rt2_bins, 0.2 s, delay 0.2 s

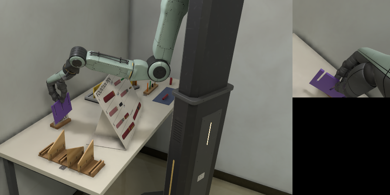R 405 372 169, 4 -11 -99, 91 42 -1, 0, tips 19 46 148, 31 64 150, 8 65 149, -14 52 67. Base. Camera -762 905 817, 66 -61 -45, -65 -75 6

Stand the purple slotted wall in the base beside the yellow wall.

0 152 99 130 121 126 128 255 128 128 128 128 128 128 128 128 128 128 128 128 128 128 128
